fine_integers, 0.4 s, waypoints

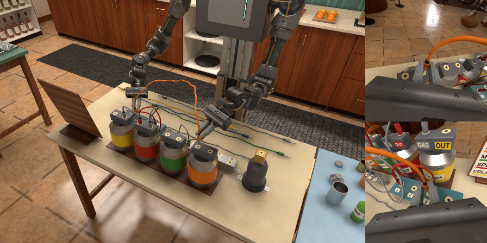R 540 -292 130, 74 43 -51, 50 -87 0, 14. L 666 134 247, 79 -35 -50, -40 -92 0, 14. Base. Camera 1361 451 935, -67 -38 -63, -50 87 0
54001,-29163,12990,-24441,-6565,-13855,1412,66580,13447,24665,25037,-5284,14476,1411,0,0,0

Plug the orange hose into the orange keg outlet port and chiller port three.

54002,-29265,12930,-24470,-6626,-13856,23,66677,13410,24689,25060,-5299,14494,37,-52,0,-7
